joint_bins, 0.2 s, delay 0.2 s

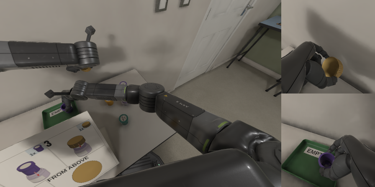R joints 67 -17 -84 55 51 -39 64, 453 332 54, -25 51 -82, 90 43 0, 27, tips 15 18 124, 16 74 125, 6 45 63, -10 43 56, -22 42 51. L joints 111 28 -112 105 54 -98 158, 568 178 222, 54 -4 -84, -28 -95 -14, 34, tips 14 -12 124, 16 -77 125, 6 -45 62, -10 -42 56, -22 -42 51. Torso joints 285. Base. Camera 90 -14 566, 57 -13 -81, -21 -98 1

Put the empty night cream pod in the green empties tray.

128 128 128 128 128 128 128 29 128 128 128 128 128 128 128 128 128 128 128 128 128 128 128 128 128 128 128 128 128 128 52 129 127 128 128 128 128 128 128 128 128 128 128 128 128 128 128 128 128 128
